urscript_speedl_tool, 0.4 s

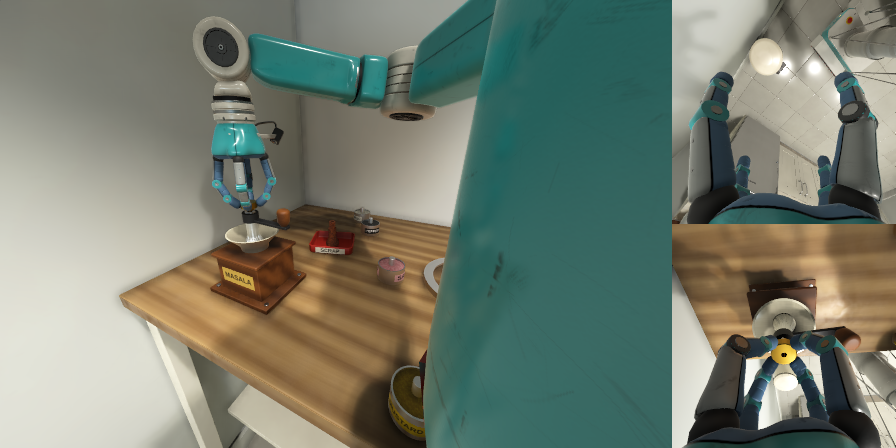R -157 115 386, 0 100 0, 25 0 -97, 23, tips 0 -18 123, 19 0 122, 0 18 123, -18 0 123. L -461 -35 -380, 0 100 0, 51 0 86, 126, tips 0 73 123, 73 0 123, 0 -73 123, -73 0 123. Base. Head -59 22. Camera 1155, 0 38 92, 100 0 0

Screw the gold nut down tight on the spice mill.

speedl(in_tool([0.000, 0.000, 0.000, 0.00, 0.00, 2.09]), a=5) # right
rq_move(238) # right
set_thumb([0.000, 0.003, -0.002]) # right
set_index([0.000, 0.000, 0.000]) # right
set_middle([0.000, -0.004, -0.002]) # right
set_ring([0.006, 0.000, -0.002]) # right
speedl(in_tool([0.000, 0.000, 0.000, 0.00, 0.00, 0.00]), a=5) # left
rq_move(0) # left
set_thumb([0.000, 0.000, 0.000]) # left
set_index([0.000, 0.000, 0.000]) # left
set_middle([0.000, 0.000, 0.000]) # left
set_ring([0.000, 0.000, 0.000]) # left
set_base([0.000, 0.000, 0.000])
set_head([0.00, 0.00])
